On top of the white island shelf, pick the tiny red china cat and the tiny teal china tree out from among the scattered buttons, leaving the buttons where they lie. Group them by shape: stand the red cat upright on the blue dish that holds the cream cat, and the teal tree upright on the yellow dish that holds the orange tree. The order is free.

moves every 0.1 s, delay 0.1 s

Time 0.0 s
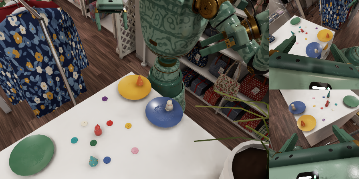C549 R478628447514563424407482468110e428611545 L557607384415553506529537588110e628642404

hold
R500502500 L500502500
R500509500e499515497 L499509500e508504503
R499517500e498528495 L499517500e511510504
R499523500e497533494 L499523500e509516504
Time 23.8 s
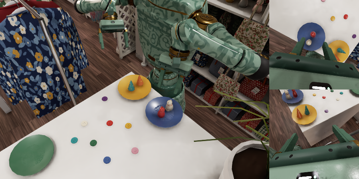C549 R477653447514563424407482468110e424644538 L532648376481593469415500552056e609625381

hold
hold
hold
hold
hold
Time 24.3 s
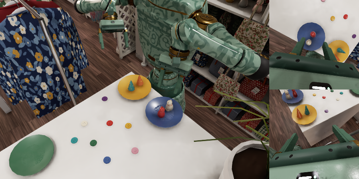C549 R477653447514563424407482468110e424644538 L532648376481593469415500552056e609625381

done
